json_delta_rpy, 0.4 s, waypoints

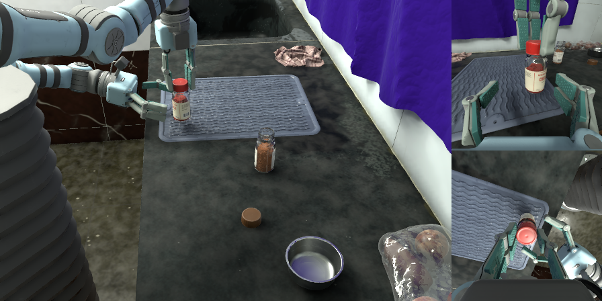R 537 -110 131, 0 -1 -100, -87 49 0, 37. L 533 -70 61, 49 -85 -21, -86 -50 0, 101. Camera -118 -771 647, 62 49 -62, 62 -78 0

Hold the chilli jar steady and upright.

{"right": {"position": {"x": -6.5, "y": 43.5, "z": -2.0}, "rotation": {"roll": 0.4, "pitch": -0.1, "yaw": 0.0}, "grip": 0.23}, "left": {"position": {"x": 0.0, "y": 0.1, "z": 0.0}, "rotation": {"roll": 0.1, "pitch": -0.1, "yaw": -0.1}}}
